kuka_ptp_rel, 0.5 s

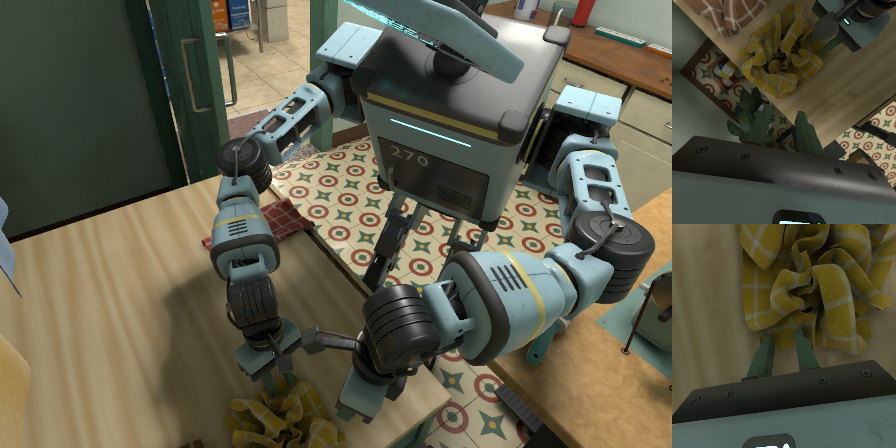R joints 101 14 -87 61 84 -68 -30, 620 -43 186, 6 25 -97, 97 -23 0, 28. L joints 124 20 -94 60 103 -81 -39, 654 118 365, 5 -20 -98, -98 -20 0, 33. Torso joints 389. Base. Camera 927 235 974, -64 -37 -68, -53 85 4

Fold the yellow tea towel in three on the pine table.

R: PTP_REL {A1 -0.42, A2 -0.20, A3 -0.03, A4 -0.50, A5 -0.19, A6 0.35, A7 -0.31}
